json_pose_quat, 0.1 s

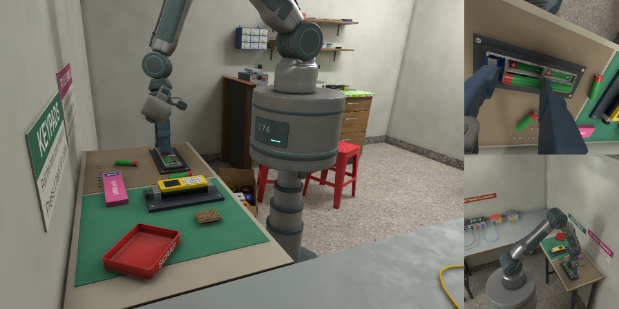R 511 -136 39, 7 18 -98, 40 90 19, 72. Base. Camera 1015 619 351, -69 -64 -34, -69 72 3
{"arm": {"position": [0.511, -0.136, 0.039], "rotation": [0.015, 0.205, 0.974, 0.094], "gripper": 0.072}, "base": [0.000, 0.000, 0.000]}

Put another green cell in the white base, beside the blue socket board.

{"arm": {"position": [0.512, -0.135, 0.041], "gripper": 0.078}}
